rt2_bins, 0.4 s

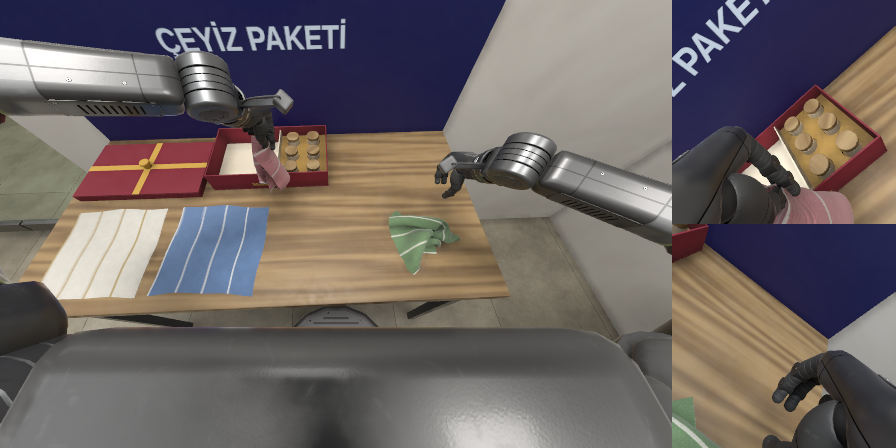R 434 -282 152, 0 0 -100, 100 0 0, 31, tips 15 24 124, 24 70 125, 6 70 125, -10 40 66, -21 39 59. L 495 163 232, 0 0 -100, -100 6 0, 0, tips 7 -53 119, 22 -51 126, 4 -71 126, -10 -43 56, -22 -42 51. Base. Head 0 60. Camera 64 -1 614, 49 0 -87, 0 -100 0

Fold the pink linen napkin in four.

0 128 128 128 128 128 128 174 128 128 128 128 128 128 128 128 128 128 128 128 128 128 128 79 111 110 127 128 87 255 128 128 128 128 128 128 128 128 128 128 128 128 128 128 128 128 128 128 128 128
